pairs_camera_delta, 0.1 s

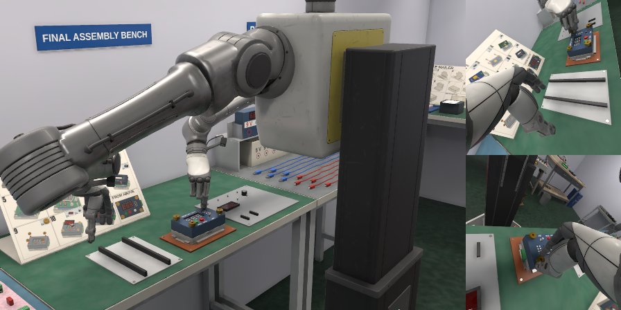R -88 143 1433, 0 96 28, 9 28 -96, 5, tips 16 35 134, 17 65 135, 7 47 71, -11 45 62. L -328 180 1172, 0 96 28, -3 28 -96, 84, tips 11 -1 133, 26 -101 135, 7 -101 135, -11 -43 71. Base. Camera 1418, 0 -96 -28

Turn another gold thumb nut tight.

R: position x=+0 y=+0 z=-1 rotation rx=+0.0 ry=-13.9 rz=-4.2 grip=+1 thumb thumb_x=+0 thumb_y=-1 thumb_z=+0 index index_x=+0 index_y=+1 index_z=+0 middle middle_x=+0 middle_y=+0 middle_z=+1 ring ring_x=+0 ring_y=+0 ring_z=+1 | L: position x=-1 y=+0 z=+0 grip=+1 thumb thumb_x=+0 thumb_y=+0 thumb_z=+0 index index_x=+0 index_y=+0 index_z=+0 middle middle_x=+0 middle_y=+0 middle_z=+0 ring ring_x=+0 ring_y=+0 ring_z=+0 | base forward=+0 left=+0 turn_left=+0.0
